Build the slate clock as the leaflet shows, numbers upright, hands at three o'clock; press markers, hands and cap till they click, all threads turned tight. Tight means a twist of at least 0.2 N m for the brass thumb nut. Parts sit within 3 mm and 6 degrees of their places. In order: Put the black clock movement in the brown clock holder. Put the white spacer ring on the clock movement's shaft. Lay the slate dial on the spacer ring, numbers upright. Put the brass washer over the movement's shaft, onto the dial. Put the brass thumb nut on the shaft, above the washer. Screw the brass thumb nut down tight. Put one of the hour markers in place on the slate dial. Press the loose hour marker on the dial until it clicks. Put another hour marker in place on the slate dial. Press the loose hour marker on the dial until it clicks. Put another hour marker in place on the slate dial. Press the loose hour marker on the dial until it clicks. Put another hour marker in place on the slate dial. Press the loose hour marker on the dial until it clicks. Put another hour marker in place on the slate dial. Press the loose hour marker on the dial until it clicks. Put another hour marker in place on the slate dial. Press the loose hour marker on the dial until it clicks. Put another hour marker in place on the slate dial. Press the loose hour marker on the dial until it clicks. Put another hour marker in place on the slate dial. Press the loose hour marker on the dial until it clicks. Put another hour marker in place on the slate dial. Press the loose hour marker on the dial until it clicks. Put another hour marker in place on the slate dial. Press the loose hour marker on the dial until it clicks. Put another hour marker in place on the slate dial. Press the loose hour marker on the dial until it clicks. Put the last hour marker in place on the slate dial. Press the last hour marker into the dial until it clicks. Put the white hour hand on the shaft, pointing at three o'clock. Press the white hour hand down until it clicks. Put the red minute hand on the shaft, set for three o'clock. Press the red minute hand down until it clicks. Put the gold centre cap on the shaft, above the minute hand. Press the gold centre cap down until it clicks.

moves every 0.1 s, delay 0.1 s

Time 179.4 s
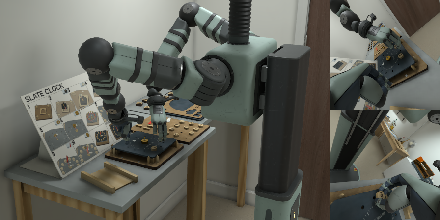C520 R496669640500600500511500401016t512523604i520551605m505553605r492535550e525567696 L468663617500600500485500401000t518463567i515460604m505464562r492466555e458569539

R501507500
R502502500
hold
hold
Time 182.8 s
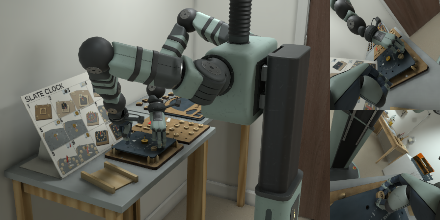C520 R496674640500600501506501400016t512523604i521551605m505553605r492535550e523572696 L468663617500600500485500401000t518463567i515460604m505464562r492466555e458569540

Rt500499500
Rt500499500i500502500m500502500
Rt500499500i500502500
Rt500497500i500504500m500503500
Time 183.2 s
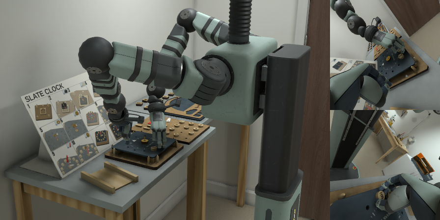C520 R496674640500600501506501400018t512522604i521551605m505554605r492535550e523572696 L468663617500600500485500401000t518463567i515460604m505464562r492466555e458569540

Rt500496500i500505500m500503500
Rt500495500i500505500m500503500
Rm500503500
R501500500i500503501
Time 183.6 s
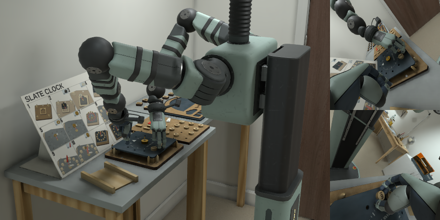C520 R496674640500600501506501400024t512519604i520555605m505556605r492535550e523572696 L468663617500600500485500401000t518463567i515460604m505464562r492466555e458569540

R501497500
R501492500t500496500i500505500m500503500r500500501 L502499501
R501486501500501500500t500499500i500504500r500499503 L508499505
R502482503500503500500t500501500i500502500r500499504 L515499510
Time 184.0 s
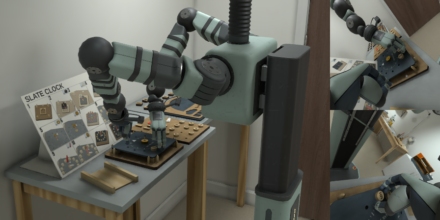C520 R496673640500600501506501400030t512516604i520559605m505559605r492535550e524571696 L468663617500600500485500401000t518463567i515460604m505464562r492466555e458569540

R505480513500507500500 L522500516
R508481525500511500500t500502500m500500501r500500502 L528500521
R511488538499513501500 L535499527500501500500
R513496547499514500500r500500501 L539499531e499501545
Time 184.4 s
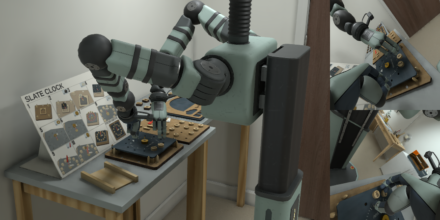C520 R497665645500600501496501400031t512517604i520561605m505561605r492534554e532564701 L477663624500600500485500401000t518463567i515460604m505464562r492466555e457568549

R514500550500514500500 L538500530e501503545
R513500550500513500500 L533501525
R513499549500513500500e540503519 L525504518
R513499549501514500500 L517508511
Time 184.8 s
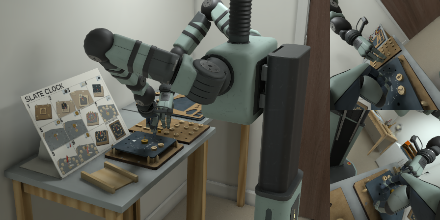C520 R502664667500600500475500403030t512518604i520561605m505561606r492534555e549563712 L492664637500600500485500401000t518463567i515460604m505464562r492466555e457568568

R513500549501514500500 L509506505
R512500549500513499500 L503501501
R512501549500513499500
R512505546500514500500
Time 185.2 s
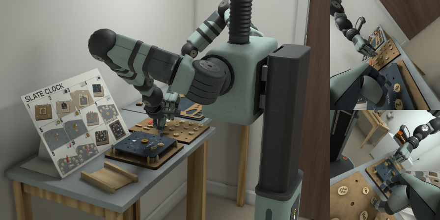C520 R508664690500600500456500410030t512518604i520561605m505561606r492534555e565565718 L497666640500600500485500401000t518463567i515460604m505464562r492466555e458570575

R510515536501514500500
R507523522501513500500
R503523510501512500500
R501518502500509500500
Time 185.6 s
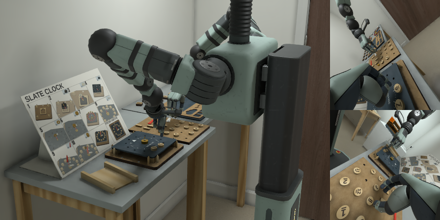C520 R512670706500600500438500422030t512518604i520561605m505561606r492534555e573571721 L497666640500600500485500401000t518463567i515460604m505464562r492466555e458570575

R501510499500505500500
Re500505501
R500499498
hold
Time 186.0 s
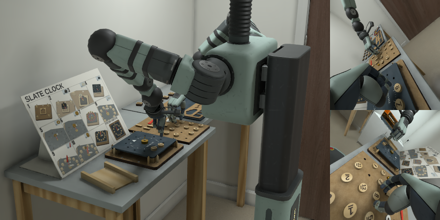C520 R512676707500600500431500428030t512518604i520561605m505561606r492534555e574575722 L497666640500600500485500401000t518463567i515460604m505464562r492466555e458570575

hold
hold
R500499498 L500500498
R500499497 L499500497
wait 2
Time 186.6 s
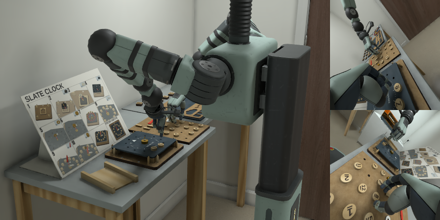C520 R512675707500600500431500427030t512518604i520561605m505561606r492534555e574575722 L496666640500600500485500401000t518463567i515460604m505464562r492466555e458570574

hold
R501504499 L501509499500499500500
R501509499501500500500 L502518499
R500510499 L501518499
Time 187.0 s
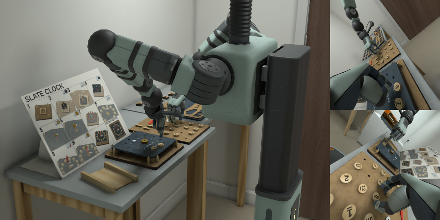C520 R512676707500600500431500427030t512518604i520561605m505561606r492534555e573575722 L496668640500600500485500401000t518463567i515460604m505464562r492466555e458572575

R500509499 L500513499
R501506499 L500510499
R501503499 L501511497i499496502
R500501499 L500511496i499496502
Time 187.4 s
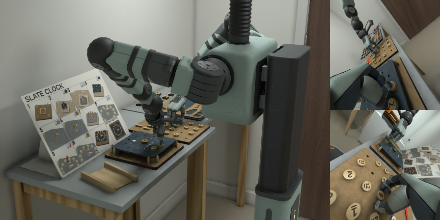C520 R512680707500600500431500427030t512518604i520561605m505561606r492534555e571577722 L497673640500600500486500401000t518463567i515462603m505464562r492466555e457577576

Li499496502
Li499494502
Rt500501500i500498500m500498500
Rt500505500i500495500m500495500 Li499495502
